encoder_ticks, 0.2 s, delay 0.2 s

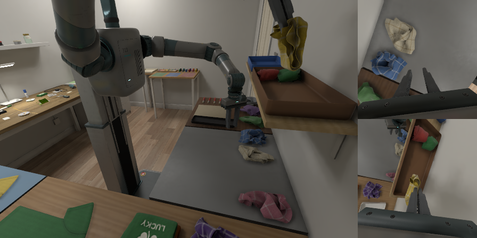R joints 139 33 -125 89 -67 64 -55, 723 -219 1364, 48 9 -87, 86 17 49, 3. L joints 82 27 -104 92 -99 73 12, 620 120 883, 0 0 -100, -82 -57 -1, 37. Torso joints 793. Camera 591 -769 1377, -27 85 -46, 96 28 -5
3634,2425,626,3058,1287,2778,1425,3,2982,2353,868,3098,926,2880,2190,37,793

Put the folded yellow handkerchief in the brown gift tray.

3567,2379,641,2943,1296,2786,1371,2,2983,2353,868,3099,926,2880,2190,37,793
